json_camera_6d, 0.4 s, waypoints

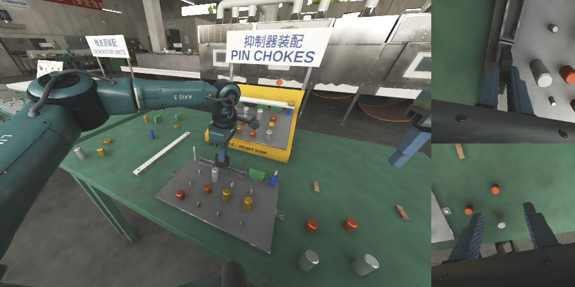R 360 36 252, 0 83 56, 92 22 -32, 50. L 25 44 482, 0 83 57, -43 51 -74, 11. Base. Head 6 34. Camera 1226, 0 -82 -57
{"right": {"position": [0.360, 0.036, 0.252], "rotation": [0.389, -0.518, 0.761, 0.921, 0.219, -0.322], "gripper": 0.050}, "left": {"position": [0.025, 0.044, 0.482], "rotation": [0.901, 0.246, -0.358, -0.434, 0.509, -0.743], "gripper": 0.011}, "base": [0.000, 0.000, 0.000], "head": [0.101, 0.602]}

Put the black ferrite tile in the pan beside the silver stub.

{"right": {"position": [0.360, 0.036, 0.252], "rotation": [0.380, -0.520, 0.765, 0.925, 0.214, -0.314], "gripper": 0.050}, "left": {"position": [0.025, 0.052, 0.488], "rotation": [0.901, 0.246, -0.357, -0.434, 0.509, -0.744], "gripper": 0.000}, "base": [0.000, 0.000, 0.000], "head": [0.117, 0.599]}
